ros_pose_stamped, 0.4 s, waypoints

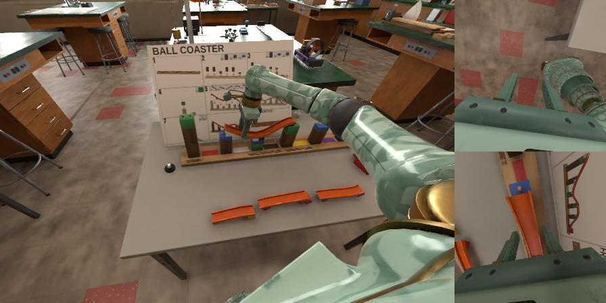R 594 -359 889, 6 15 -99, 93 -36 0, 47. L 396 333 961, 1 -1 -100, -43 -90 0, 50. Base. Head -29 46. Camera 154 -40 1331, 60 -34 -72, -49 -87 0
right_pose: {position: {x: 0.5943, y: -0.3594, z: 0.8891}, orientation: {x: -0.822, y: -0.564, z: -0.068, w: 0.047}}
right_gripper: {position: 0.0474}
left_pose: {position: {x: 0.3962, y: 0.3333, z: 0.9607}, orientation: {x: 0.976, y: -0.219, z: 0.005, w: 0.002}}
left_gripper: {position: 0.0505}
base: {forward: 0.0000, left: 0.0000, turn_left: 0.000}
head: {pan: -0.514, tilt: 0.806}

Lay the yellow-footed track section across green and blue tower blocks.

right_pose: {position: {x: 0.5548, y: -0.3275, z: 0.9451}, orientation: {x: -0.823, y: -0.565, z: -0.049, w: 0.031}}
left_pose: {position: {x: 0.3960, y: 0.3334, z: 0.9608}, orientation: {x: 0.976, y: -0.219, z: 0.005, w: 0.002}}
base: {forward: -0.0001, left: 0.0002, turn_left: 0.000}
